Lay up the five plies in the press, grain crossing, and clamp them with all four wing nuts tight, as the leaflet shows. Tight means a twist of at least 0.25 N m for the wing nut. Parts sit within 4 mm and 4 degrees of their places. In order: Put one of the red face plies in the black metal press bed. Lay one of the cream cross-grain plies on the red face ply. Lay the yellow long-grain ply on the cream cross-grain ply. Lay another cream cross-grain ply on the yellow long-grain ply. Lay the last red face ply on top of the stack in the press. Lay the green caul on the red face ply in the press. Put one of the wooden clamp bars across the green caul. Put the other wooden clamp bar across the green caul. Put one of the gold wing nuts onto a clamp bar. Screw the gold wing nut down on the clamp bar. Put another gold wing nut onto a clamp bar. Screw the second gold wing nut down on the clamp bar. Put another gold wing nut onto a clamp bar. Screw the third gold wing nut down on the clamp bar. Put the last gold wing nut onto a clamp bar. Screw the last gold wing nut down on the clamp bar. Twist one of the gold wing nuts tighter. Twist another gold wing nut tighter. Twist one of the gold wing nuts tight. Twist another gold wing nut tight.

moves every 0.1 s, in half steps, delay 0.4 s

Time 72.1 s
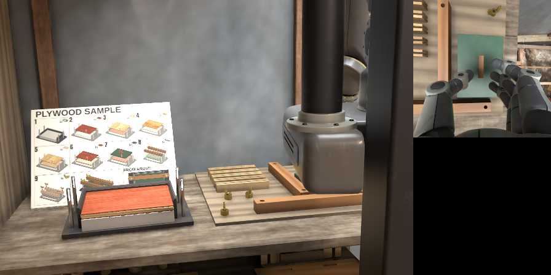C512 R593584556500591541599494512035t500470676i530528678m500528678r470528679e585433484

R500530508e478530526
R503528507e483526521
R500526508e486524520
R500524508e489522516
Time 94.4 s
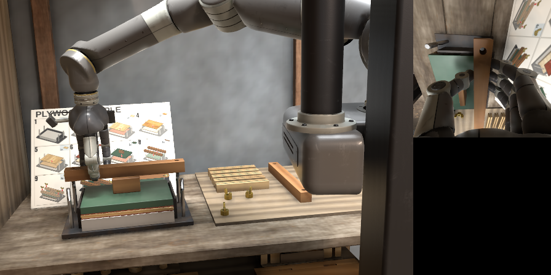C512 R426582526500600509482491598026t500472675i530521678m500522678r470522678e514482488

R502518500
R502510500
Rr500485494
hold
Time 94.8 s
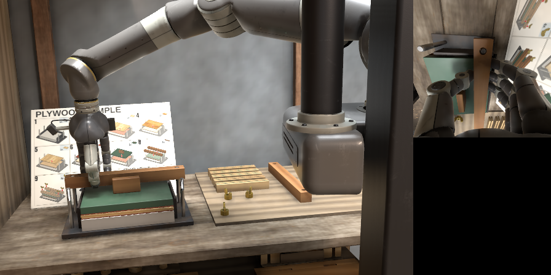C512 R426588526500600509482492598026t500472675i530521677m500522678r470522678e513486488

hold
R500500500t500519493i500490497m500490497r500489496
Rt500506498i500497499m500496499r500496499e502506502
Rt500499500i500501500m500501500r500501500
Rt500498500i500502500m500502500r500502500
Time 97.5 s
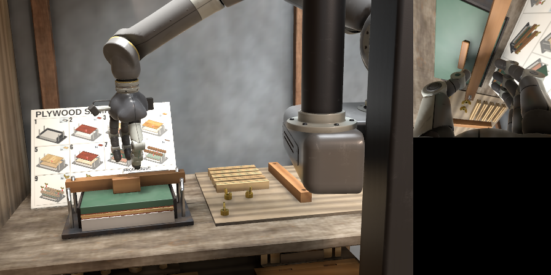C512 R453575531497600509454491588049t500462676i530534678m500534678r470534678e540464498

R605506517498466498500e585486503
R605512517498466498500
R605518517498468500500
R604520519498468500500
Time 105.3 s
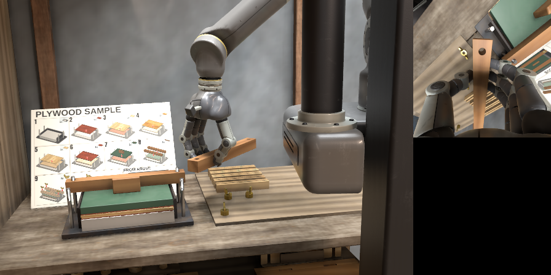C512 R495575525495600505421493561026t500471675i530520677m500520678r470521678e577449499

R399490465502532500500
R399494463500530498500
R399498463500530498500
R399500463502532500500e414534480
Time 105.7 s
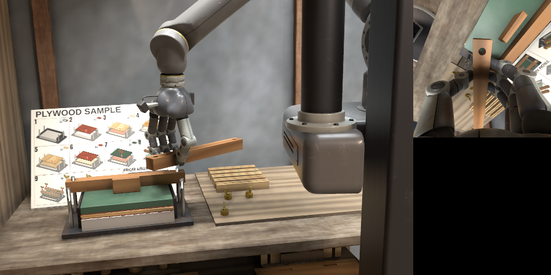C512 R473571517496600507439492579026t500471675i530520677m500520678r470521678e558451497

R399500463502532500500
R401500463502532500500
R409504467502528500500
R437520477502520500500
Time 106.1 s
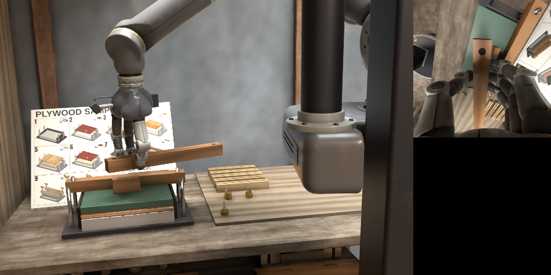C512 R450571509499600507460493591026t500471675i530520677m500520678r470521678e538457493

R469532490502510500500
R490522498
Rr500485495
R500498498500500500500
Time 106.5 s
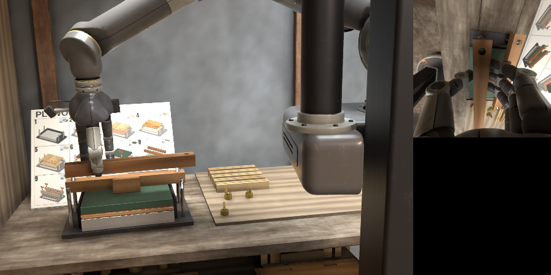C512 R432572502501600508479493597026t500471675i530520677m500520678r470521678e524464488

R502498498
hold
R502502500
R500508500502500498500
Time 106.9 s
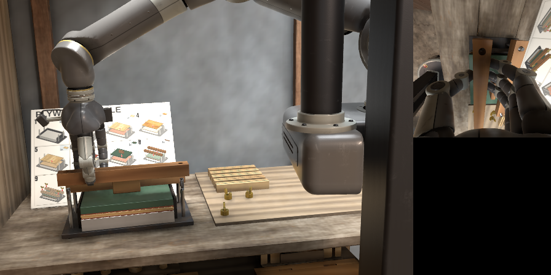C512 R430577501500600508482492598026t500471675i530520677m500520678r470520678e519468486

R500512500
R500510500
R502510500500502498500
R502510500
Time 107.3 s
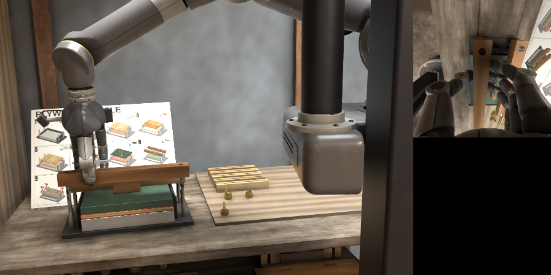C512 R430578501501600509482492598026t500471675i530520677m500520678r470520678e519468486

R500510500
R500508500
hold
hold
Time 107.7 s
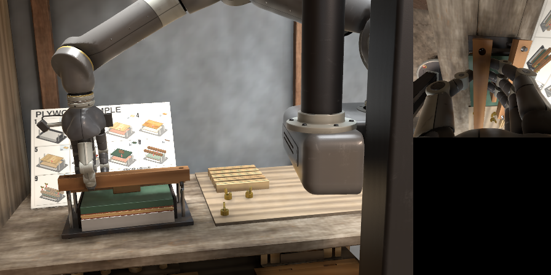C512 R430580502501600509483492598026t500471675i530520677m500520678r470520678e518470486

hold
hold
hold
hold
hold
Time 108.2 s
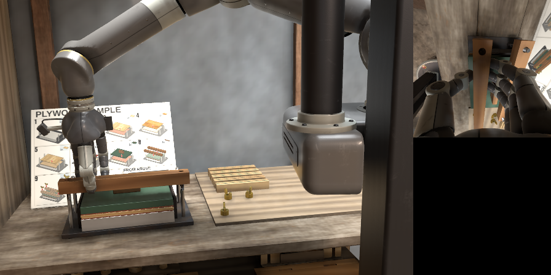C512 R430582502501600509483491598026t500471675i530520677m500520678r470520678e518470486

R502508500
R502518500t500525491r500484494
R502522498e498518508
R500520498e500518508
R502522500e495516503
R500518500e494510499
R500512498
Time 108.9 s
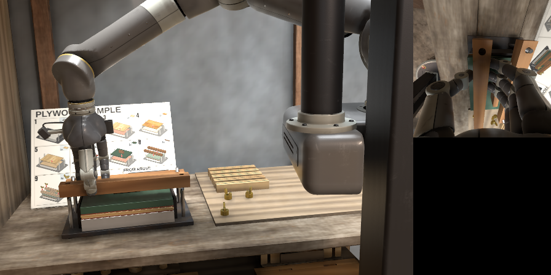C512 R430585502501600509482491598026t500471675i530520677m500520678r470520678e518473487

hold
hold
hold
Rt500520493i500491497m500489496r500488495
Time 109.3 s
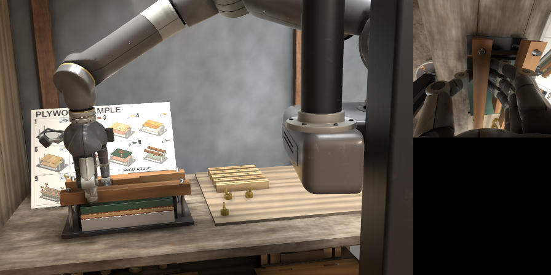C512 R430589502501600509483492598026t500471675i530520677m500520678r470520678e517475487

Rt500507498i500497499m500496499r500496499
Rt500499500i500501500m500501500r500501500
R500500500500500500500t500498500i500502500m500502500r500502500
Rt500497500i500503500m500503500r500503500
Rt500496500i500504500m500504500r500504500
Rt500492500i500509500m500510500r500510500
Rt500492501
Rt500495501
Rt500501500i500503501
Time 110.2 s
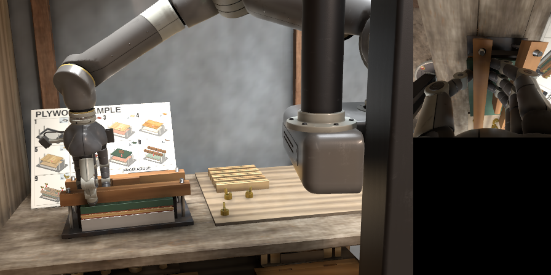C512 R430589502501600509483492598032t500468676i530523677m500523678r470523678e517475487

Rt500504500
hold
hold
hold
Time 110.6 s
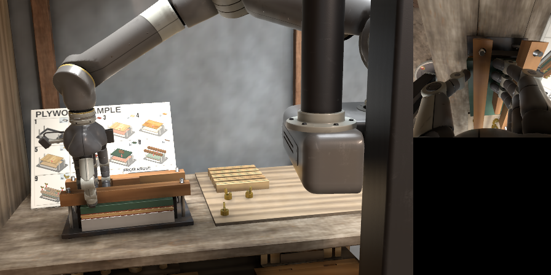C512 R430589502501600509483492598048t500461676i530531678m500532678r470532678e517475487

hold
R502472500t500492500i500508500m500508500r500508500
R502444500t500491500i500509500m500509500r500509500
R512438500
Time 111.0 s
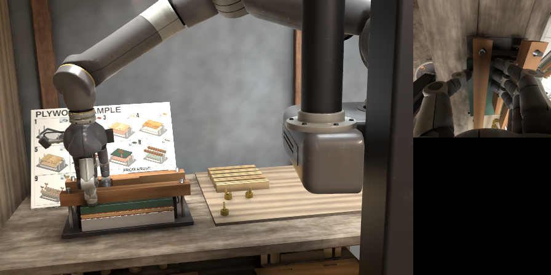C512 R430589502501600509483492598044t500465676i530533678m500532678r470533678e517475487

R524450503
R545466507498502500500
R567478512496504499500
R587490514496506499500e570462527
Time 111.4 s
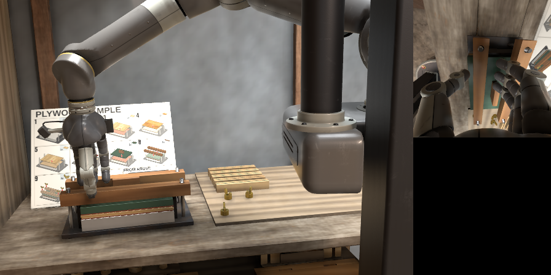C512 R431580502501600509483491598059t500458676i530540678m500540678r470540678e519469487

R597500516496506501500e578464528
R601508517496506501500e577468524
R603510517496506499500e574472519
R601514515496506499500e572476515
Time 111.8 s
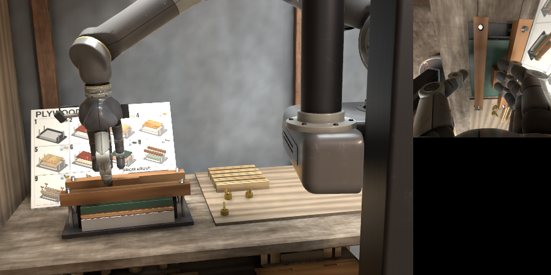C512 R445575504501600508485492599061t500457676i530541678m500541678r470541678e531460490

R599518514496506499500e569480512
R599522516496506499500e567484512
R599526516496508499500
R599530516496506499500
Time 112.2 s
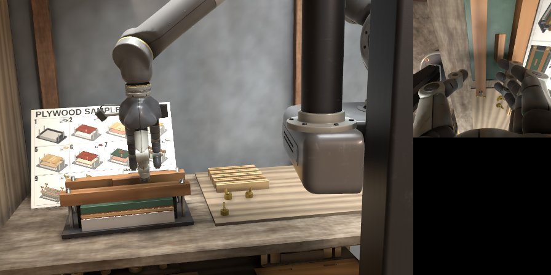C512 R467577508501600505490495599061t500457676i530541678m500541678r470541678e548453495

R597532516496506501500
R595534515496506501500e563500511
R591536515496506499500e557506512
R569540510
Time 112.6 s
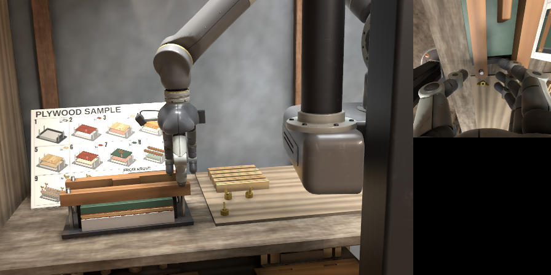C512 R489583511501600503495497600061t500457676i530541678m500541678r470541678e563449497

R542542506498502500500
R518526502
R504508501500502500500
hold
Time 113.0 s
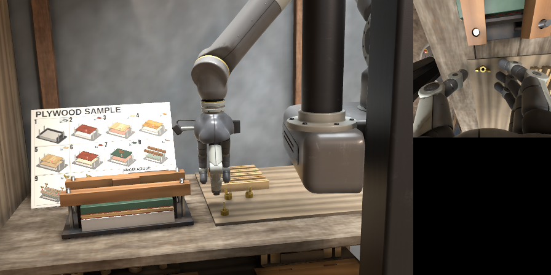C512 R507590515500600500498500600061t500457676i530541678m500541678r470541678e573449499

hold
hold
hold
R500516500
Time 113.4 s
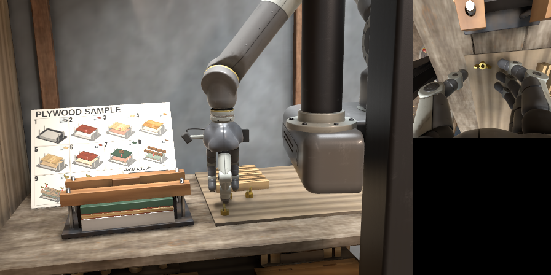C512 R510594515500600500500500600061t500457676i530541678m500541678r470541678e575452501

R500532502
R498534502
R500526500
R500522498
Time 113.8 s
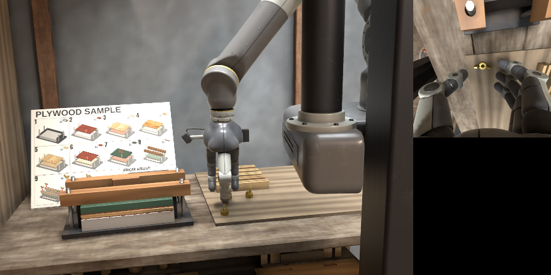C512 R510595515500600500500500600061t500457676i530541678m500541678r470541678e575452501

R500518500502502500500
R500518502
R500516500500500500500
R500510500
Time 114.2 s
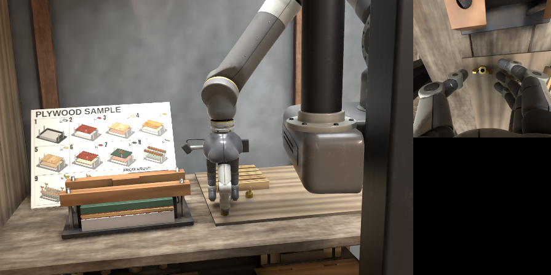C512 R510602515500600499500501600061t500457676i530541678m500541678r470541678e572456503

hold
hold
hold
Rt500509500i500491500m500491500r500491500
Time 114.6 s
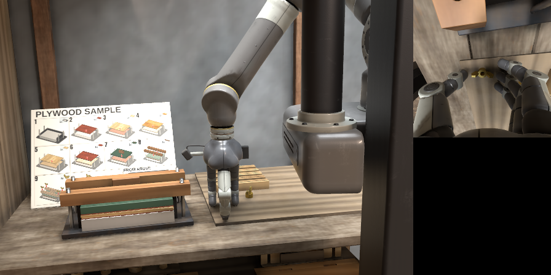C512 R510606515500600500500500600061t500457676i530541678m500541678r470541678e570459504

Rt500512500i500488500m500488500r500488500
Rt500512500i500487500m500487500r500488500
Rt500501499i500499499m500499499r500499499
Rt500503498i500501499m500498498r500501499
Rt500506498i500501499m500495498r500501499
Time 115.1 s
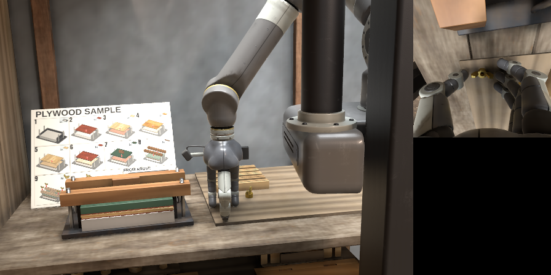C512 R510606515500600500500500600049t500462676i530535679m500535678r470535678e570459504

Rt500508498i500498499r500498499
Rt500508499i500497500m500493499r500497500
Rm500492499
Ri500498500r500498500
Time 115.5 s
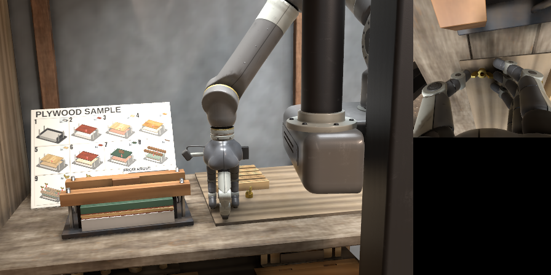C512 R510606515500600500500500600047t500464675i530531678m500535678r470532677e570459504

Rt500507499i500498500m500490499r500498500
Rm500489498
Ri500498500r500498500
R498484500t500508498m500488498e511494498
R495456503500498500500
R486432509500492500500
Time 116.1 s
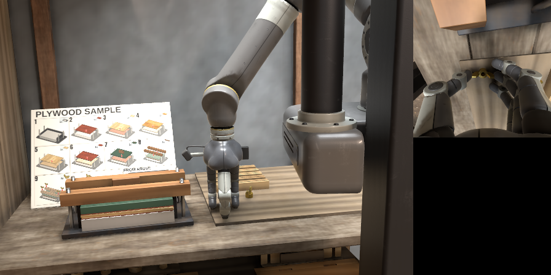C512 R510606515500600500500500600046t500466676i530528677m500536679r470528677e570459504

R470420516500482500500
R455420519500478500500
R445426519498476500500
R433438517498476500500e480500498
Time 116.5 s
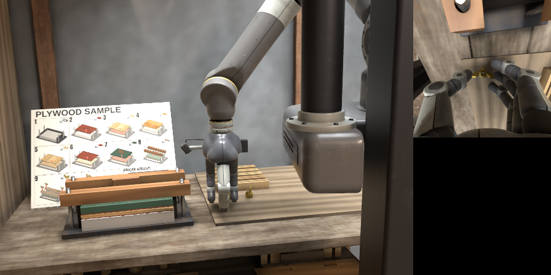C512 R508597516500600500497500600046t500466676i530526677m500536679r470527677e573454502

R422456511500476500500e465512503
R411470504500476500500e448518506
R402478500500476500500e436524505
R400484498500476500500e430530504
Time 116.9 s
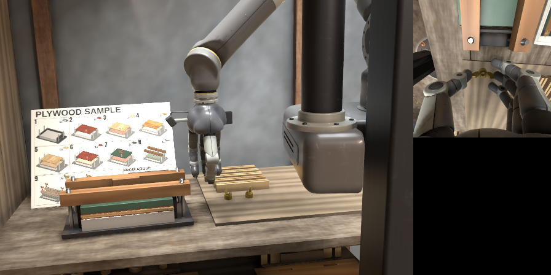C512 R499582520500600500482500598046t500466676i530526677m500536679r470527677e572450499

R400486498502476500500e429532500
R401486496502476500500e427532495
R402488488502474500500e428532491
R404488482502474500500
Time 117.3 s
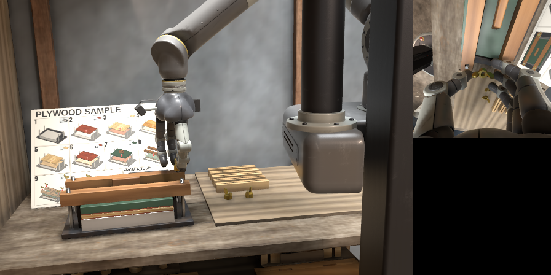C512 R478576520500600499464501593046t500466676i530526677m500536679r470527677e562454500

R407490475500476500500
R409490467500476502500
R410492459502476502500
R414494452502476500500
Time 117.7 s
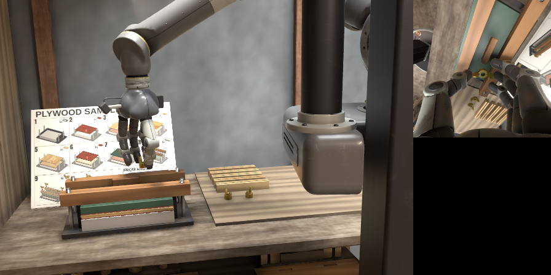C512 R454573518501600500444500583046t500466676i530526677m500536679r470527677e541463498

R415494448502476500500
R418498451502478502500e437534467
R426502454500480502500
R446516466500484502500
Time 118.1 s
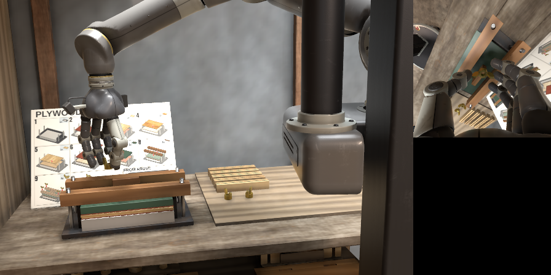C512 R434571509501600500430501571046t500466676i530526677m500536679r470527677e525469491

R469532481
R491532494502498500500
R500514502
hold
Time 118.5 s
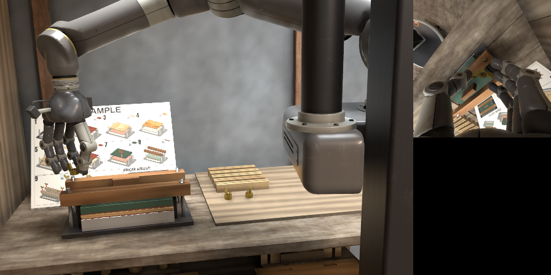C512 R418572499501600500420501560046t500466676i530526677m500536679r470527677e512477483

R500498498500500502500
hold
hold
R502504500
